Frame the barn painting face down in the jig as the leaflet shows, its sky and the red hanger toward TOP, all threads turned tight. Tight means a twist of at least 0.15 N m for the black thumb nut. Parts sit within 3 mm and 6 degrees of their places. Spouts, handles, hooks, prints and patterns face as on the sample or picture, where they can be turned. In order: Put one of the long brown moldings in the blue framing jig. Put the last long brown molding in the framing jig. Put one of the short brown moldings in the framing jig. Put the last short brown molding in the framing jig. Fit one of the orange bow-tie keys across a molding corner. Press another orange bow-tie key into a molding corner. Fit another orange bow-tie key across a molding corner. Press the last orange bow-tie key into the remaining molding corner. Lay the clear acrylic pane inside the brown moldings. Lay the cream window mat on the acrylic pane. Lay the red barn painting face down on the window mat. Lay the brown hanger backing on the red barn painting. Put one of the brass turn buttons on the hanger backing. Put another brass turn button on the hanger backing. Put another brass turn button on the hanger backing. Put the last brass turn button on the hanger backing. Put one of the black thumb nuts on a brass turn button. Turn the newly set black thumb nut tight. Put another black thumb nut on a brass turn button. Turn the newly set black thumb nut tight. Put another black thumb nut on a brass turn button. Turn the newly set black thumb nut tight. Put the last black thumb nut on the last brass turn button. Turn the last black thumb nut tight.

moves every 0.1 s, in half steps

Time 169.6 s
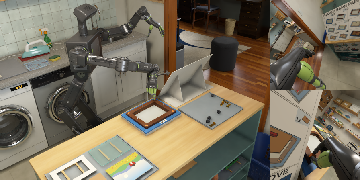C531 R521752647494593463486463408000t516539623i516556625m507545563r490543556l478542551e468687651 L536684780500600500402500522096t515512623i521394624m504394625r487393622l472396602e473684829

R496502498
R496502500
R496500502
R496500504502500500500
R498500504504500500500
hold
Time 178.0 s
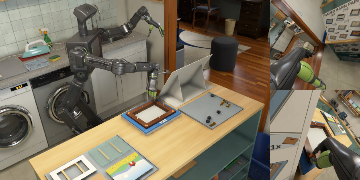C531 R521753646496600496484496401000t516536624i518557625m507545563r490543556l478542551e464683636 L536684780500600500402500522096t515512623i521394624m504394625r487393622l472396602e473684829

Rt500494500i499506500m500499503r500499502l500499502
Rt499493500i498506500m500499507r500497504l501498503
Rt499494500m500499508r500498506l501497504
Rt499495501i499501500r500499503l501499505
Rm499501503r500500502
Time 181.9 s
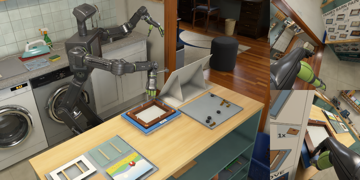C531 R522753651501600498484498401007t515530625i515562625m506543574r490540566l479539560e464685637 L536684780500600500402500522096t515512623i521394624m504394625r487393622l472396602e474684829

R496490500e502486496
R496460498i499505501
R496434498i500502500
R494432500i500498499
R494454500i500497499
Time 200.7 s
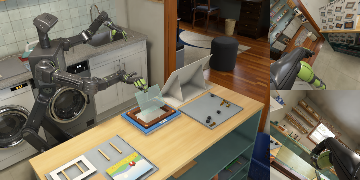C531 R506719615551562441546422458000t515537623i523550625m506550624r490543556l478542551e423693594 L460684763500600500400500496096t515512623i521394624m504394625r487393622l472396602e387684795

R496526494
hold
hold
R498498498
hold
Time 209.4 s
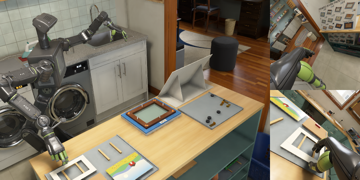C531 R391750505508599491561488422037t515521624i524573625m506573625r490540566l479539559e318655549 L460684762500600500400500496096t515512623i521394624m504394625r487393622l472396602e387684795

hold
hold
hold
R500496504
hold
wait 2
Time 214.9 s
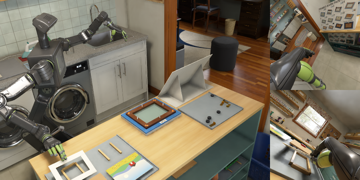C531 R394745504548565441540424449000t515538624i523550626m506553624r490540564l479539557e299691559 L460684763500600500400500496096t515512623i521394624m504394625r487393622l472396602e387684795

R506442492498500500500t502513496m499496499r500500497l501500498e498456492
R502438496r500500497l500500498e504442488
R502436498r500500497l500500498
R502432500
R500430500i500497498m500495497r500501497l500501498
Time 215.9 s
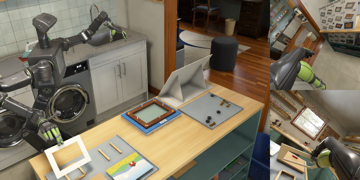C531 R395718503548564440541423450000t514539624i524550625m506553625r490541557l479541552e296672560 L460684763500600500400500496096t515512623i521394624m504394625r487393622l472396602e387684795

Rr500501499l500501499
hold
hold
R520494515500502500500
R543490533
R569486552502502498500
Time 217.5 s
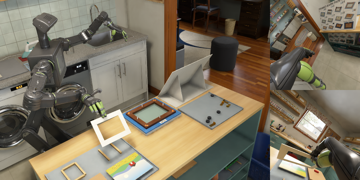C531 R448711547547564439535423446000t514539624i524550625m506553625r490542556l478542551e362677540 L460684763500600500400500496096t515512623i521394624m504394625r487393622l472396602e387684795

R582490592502502498500
R579492596500502498500
R575496594500502498500
R562498580502502498500e600500559
R548498565e582482556
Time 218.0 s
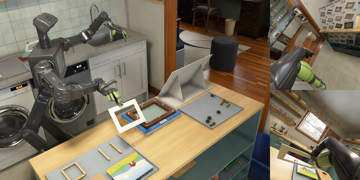C531 R467710569546564439533424445000t514539624i524550625m506553625r490542556l478542551e395678554 L460684763500600500400500496096t515512623i521394624m504394625r487393622l472396602e387684795

R542498557e574448562
R546498561500500498500t503511496m500494497r500501499e578436578 Le506504496
R556496579502502496500e583452598
R565500594e579480608
R569502604502502498500e571496614
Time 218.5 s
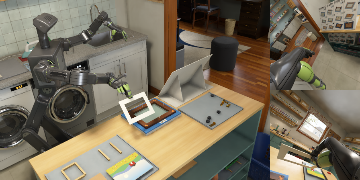C531 R483710590546564439531423443000t515539624i524550625m507553625r490543556l478542551e415666576 L460684763500600500400500496096t515512623i521394624m504394625r487393622l472396602e387684795

R567506604502502498500e561516614
R563506604502502498500e549526613
R557516597e539534611
R548538583502500498500e529546605
R535552555e516558580
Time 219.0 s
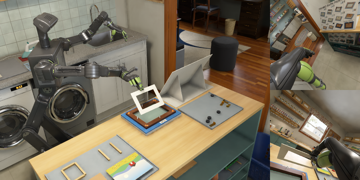C531 R499714615546564438529424442000t515539624i524550625m507553625r490543555l478542551e427673605 L460684763500600500400500496096t515512623i521394624m504394625r487393622l472396602e387684795

R517554524500500498500
R502540500
R496518494
hold
hold
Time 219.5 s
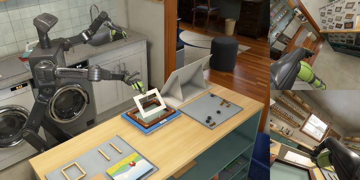C531 R502724620546564438528424442000t515539624i524550625m507553625r490543555l478542551e428681611 L460684763500600500400500496096t515512623i521394624m504394625r487393622l472396602e387684795

hold
hold
hold
R498498494t504511497
hold
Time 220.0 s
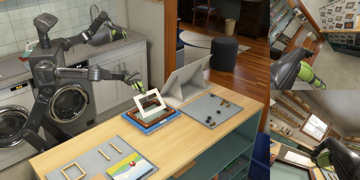C531 R502724620546564438528424442000t515539624i524550625m507553625r490543555l478542551e428681611 L460684763500600500400500496096t515512623i521394624m504394625r487393622l472396602e387684795

hold
hold
R498510496500496502500
R498520494498494504500
R500522492
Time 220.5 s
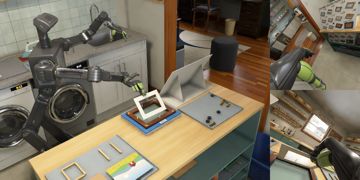C531 R502727620546564439530424443000t515539624i524550625m507553625r490543555l478542551e428682610 L460684763500600500400500496096t515512623i521394624m504394625r487393622l472396602e387684795

R502516494500498500500
R506510498
R508506498
R502506492504500496500
R496508486506500492500
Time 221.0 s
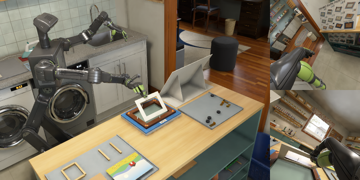C531 R504731619548564440530424442000t515539624i524550625m507553625r490543555l478542551e428684610 L460684763500600500400500496096t515512623i521394624m504394625r487393622l472396602e387684795

R498510482506500494500
R500508484504500496500
R500506488
R500504492
R500500494
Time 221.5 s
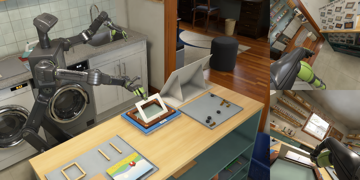C531 R504733616550564442528425440000t515539624i524550625m507553625r490543555l478542551e427686608 L460684763500600500400500496096t515512623i521394624m504394625r487393622l472396602e387684795

hold
hold
hold
R496508502492498512500t502506499i500499500m499497499
R496518506487496524500t500501500i500501500m500499500
R494526508488496518500t500498500i500502501m500502500
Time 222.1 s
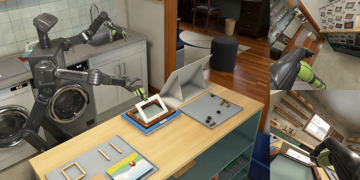C531 R504735616545565439535425445000t515538625i524551626m507553625r490543555l478542551e427687609 L460684763500600500400500496096t515512623i521394624m504394625r487393622l472396602e387684795

R492530506496496506500t500496500i499504501m501505500e500512518
R492532504502496502500t500490499i500514500m500511500r500499502l500499501e498514510
R492528502504496502500t500486499i501520499m500512500r500498506l501498505
R494528502506496506500t500491499i500512498r500499504l500499504
R496528500510496508500t500496500i500506499r500499503l501498504
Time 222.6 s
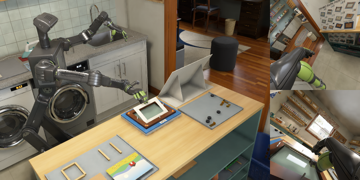C531 R503742618544567440540426446024t515526624i524565625m507564625r490541559l478540554e427690611 L460684763500600500400500496096t515512623i521394624m504394625r487393622l472396602e387684795

R496530498514496510500r500499505l500499504
R496530500514496510500m499501500l501499504
R496522502514496512500t500501500r500500504
R494512504516498512500
R492502504514500510500l500500501
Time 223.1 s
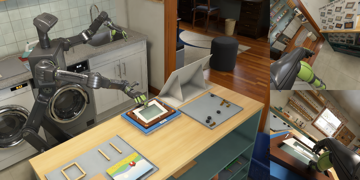C531 R502751620538579452549439438028t515524624i524567625m506567625r490540565l479539559e426691607 L460684763500600500400500496096t515512623i521394624m504394625r487393622l472396602e387684795

R490494506512500508500i500499500
R488492510510500508500
R488492512508500506500
R488494512504500504500
R488494508502500502500t499500500e504492508
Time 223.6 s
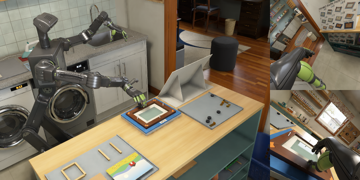C531 R499750623533585458553447434026t515525624i524566625m506567625r490540566l479539560e426689605 L460684763500600500400500496096t515512623i521394624m504394625r487393622l472396602e387684795

R488492508504500502500t500501500
R490484506506500506500
R494472502512500510500t500501500
R496466500516500512500
R496474498
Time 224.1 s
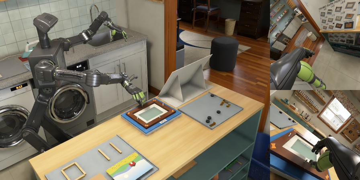C531 R498746625529589464555454430025t515526624i524566625m506567625r490540566l479539560e426684602 L460684763500600500400500496096t515512623i521394624m504394625r487393622l472396602e387684795

hold
R498498498
R500498498500500500500
R498496498t500499500i500501500m500501500
R498490498t500504499i500499500m500499500l500500499
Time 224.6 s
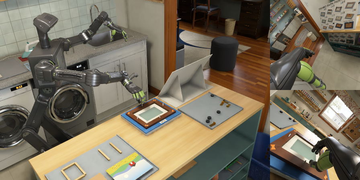C531 R497744625527590467556457429025t515526624i524566625m506567625r490540566l479539560e426683601 L460684763500600500400500496096t515512623i521394624m504394625r487393622l472396602e387684795

R498482496t500502500m500498500l500501500
R498478496t500503500i500499500m500499500
R498482498t500506499i500497499m500497499r500500498l500501498
R498488498t500501500i500500501m500499500r499500500l501500500
Rt500503499i500498500m500498500r500500499l501500499
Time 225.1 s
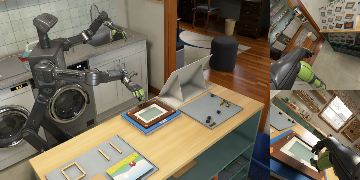C531 R497740625527590467556457429018t515532623i524564625m506565624r490540565l479540558e426682601 L460684763500600500400500496096t515512623i521394624m504394625r487393622l472396602e387684795

R498498498t500499501i500501501m500501501r500500501l500499501
Rt500497501r500500501
Ri500501500
hold
B502496500
B508486501
B517472502
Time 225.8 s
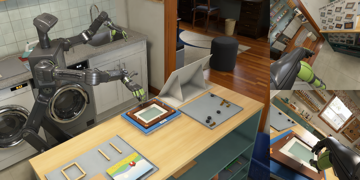C531 R498739624527590466556457429021t515529624i524565625m506565625r490540566l478539559e428682598 L460684762500600499400500496096t515512623i521394624m504394625r487393622l472396602e389684792

B524461503
B526456504
B524458503
R494494504500500500500 B519467503
B511482502
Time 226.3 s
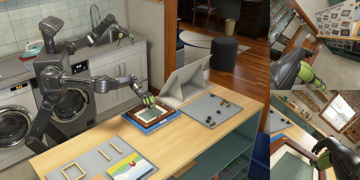C531 R514741602526591468557458429022t515529624i524565625m506566625r490540566l478539559e442682579 L475684740499600501400499495096t515512623i521394624m504394625r487393622l472396602e400684773

hold
hold
hold
R502502494
hold
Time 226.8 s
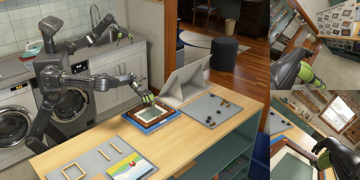C531 R513739605527590467557457430022t515529624i524565625m506566625r490540566l478539559e443681579 L473684743500600499400500495096t515512623i521394624m504394625r487393622l472396602e401684772

hold
hold
hold
hold
hold
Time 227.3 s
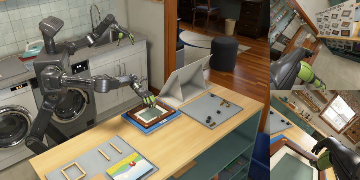C531 R513740604527591467557457430022t515529624i524565625m506566625r490540566l478539559e443682578 L474684741500600500400500495096t515512623i521394624m504394625r487393622l472396602e401684772

R494496486502490504500
R487494470504478510500
R479490455508464514500
R473488447510454518500
R470488441511450520500e443468387 Le504500498
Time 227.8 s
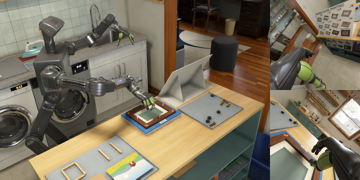C531 R510739596525594478576467445022t515529624i524565625m506566625r490540566l478539559e437677560 L474684741500600500400500495096t515512623i521394624m504394625r487393622l472396602e401684772

R468488443509448522500e433472394
R468488443509446522500e425476402
R472486443509446522500
R470492443507446524500
R472490443505446524500
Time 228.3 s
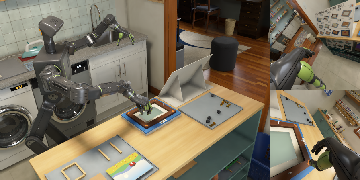C531 R502736583513599493597486482022t515529624i524565625m506566625r490540566l478539559e418671536 L474684741500600500400500495096t515512623i521394624m504394625r487393622l472396602e401684772

R472490443503446524500
R473490445501446522500
R471492447497446522500
R471494449495446522500
R471494451493444522500
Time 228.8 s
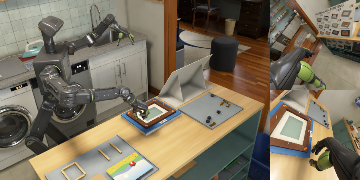C531 R494734567493600494593509535022t515529624i524565625m506566625r490540566l478539559e408670529 L474684741500600500400500495096t515512623i521394624m504394625r487393622l472396602e401684772

R469496451491444520500
R469498453486444518500
R467498451484444518500
R467500451484446516500e514492510
R467500451482446514500e512494508
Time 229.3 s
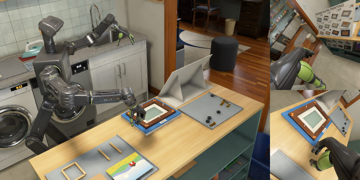C531 R487734554484596478566527570022t515529624i524565625m506566625r490540566l478539559e408670529 L474684741500600500400500495096t515512623i521394624m504394625r487393622l472396602e401684772

R467500451480446513500e510498506
R467502451478446511500
R467506451478446509500
R465506451478446507500
R463506451476446505500
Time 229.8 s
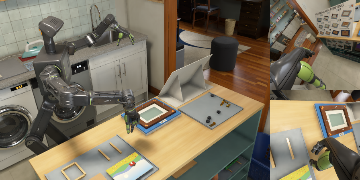C531 R478736538494587452518548586022t515529624i524565625m506566625r490540566l478539559e407670528 L474684741500600500400500495096t515512623i521394624m504394625r487393622l472396602e401684772

R463506449476446503500
R463508449478446499500
R463510449478446497500
R463510449476448497500
R463512449478448495500
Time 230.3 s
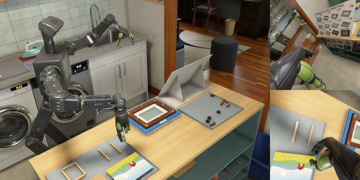C531 R470738524523575438478566572022t515529624i524565625m506566625r490540566l478539559e396672522 L474684741500600500400500495096t515512623i521394624m504394625r487393622l472396602e401684772

R463524449478448495500
R465534453480452495500
R477540469486468496500
R490540484494484498500
R496524496
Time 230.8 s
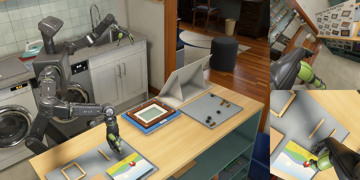C531 R464747514548564440460577550022t515529624i524565625m506566625r490540566l478539559e384676518 L474684741500600500400500495096t515512623i521394624m504394625r487393622l472396602e401684772

R498508500
R498498502
hold
hold
hold
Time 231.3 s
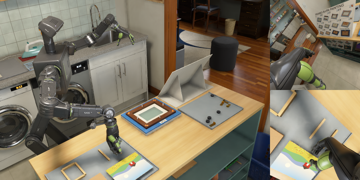C531 R464748514548564441460576550022t515529624i524565625m506566625r490540566l478539559e384676518 L474684741500600500400500495096t515512623i521394624m504394625r487393622l472396602e401684772

R498496502
R498496504
hold
hold
hold
R500518488
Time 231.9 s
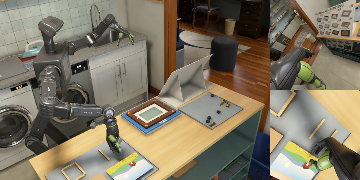C531 R464748514548564441460576550022t515529624i524565625m506566625r490540566l478539559e384676518 L474684741500600500400500495096t515512623i521394624m504394625r487393622l472396602e401684772

R503538474
R505540476e520498505 Le502498500
R510526482
R512510484
R512502484
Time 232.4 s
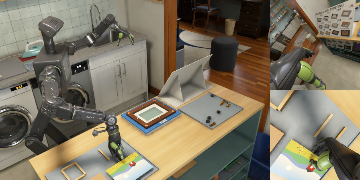C531 R466756508548565441459576550022t515529624i524565625m506566625r490540566l478539559e389676520 L474684741500600500400500495096t515512623i521394624m504394625r487393622l472396602e401684772

R515496480
R519496475
R519498473
R519498473
R517496476
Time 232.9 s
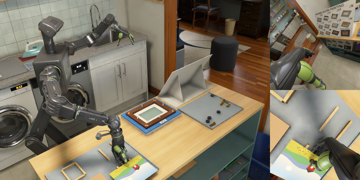C531 R472756501548565441459576551022t515529624i524565625m506566625r490540566l478539559e394676521 L474684741500600500400500495096t515512623i521394624m504394625r487393622l472396602e401684772

R515496480
R512496484
R510496488
hold
R498496502
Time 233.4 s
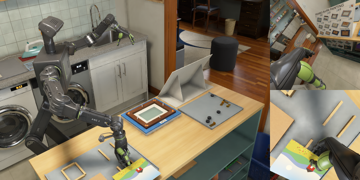C531 R475756497548565441460576550022t515529624i524565625m506566625r490540566l478539559e397676523 L474684741500600500400500495096t515512623i521394624m504394625r487393622l472396602e401684772

hold
hold
hold
hold
R510498498
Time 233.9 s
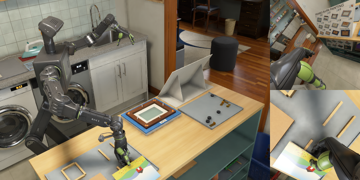C531 R475756498548565441460576550022t515529624i524565625m506566625r490540566l478539559e397676523 L474684741500600500400500495096t515512623i521394624m504394625r487393622l472396602e401684772

R522498493
R528496495
R526496499
R518496498
R510496494
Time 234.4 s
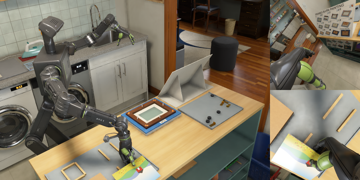C531 R481756496548565441459576550022t515529624i524565625m506566625r490540566l478539559e404677526 L474684741500600500400500495096t515512623i521394624m504394625r487393622l472396602e401684772

R504496496
hold
hold
R494498504t500505500i500495500m500495500
R492498508
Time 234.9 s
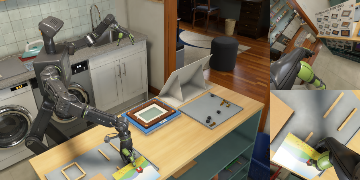C531 R482756496548565441459576550017t515531624i524563625m506563625r490540566l478539559e404677526 L474684741500600500400500495096t515512623i521394624m504394625r487393622l472396602e401684772

R492496506t500505500i500495500m500495500
R496490502t500504500i500495500m500495500
R500482500t500504500i500495500m500495500
R502474498t500504500i500494500m500495500
R504470494t500504500i500494500m500494500
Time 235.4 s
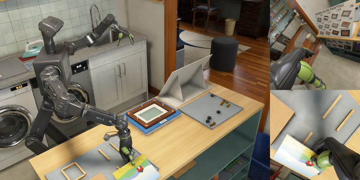C531 R482753496548565441459576550003t515537624i524556626m506556626r490540566l478539559e403677526 L474684741500600500400500495096t515512623i521394624m504394625r487393622l472396602e401684772

R506464492t500504500i500494500m500494500
R508462490t500501499i500498499m500499499
R508462490t501510496i499496497m500497497r500500499l501501499e510484506 Le504500498
R506456494t502518493i498493496m499494496r500500497l501501497
R500446498t502522491i497490496m499491495
